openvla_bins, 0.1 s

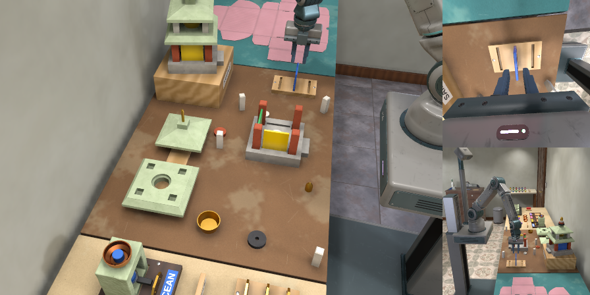R 256 -292 1325, 0 70 72, 98 15 -15, 25. Base. Camera 873, 0 -69 -72

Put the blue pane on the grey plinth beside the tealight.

128 132 132 128 128 128 59 128 128 128
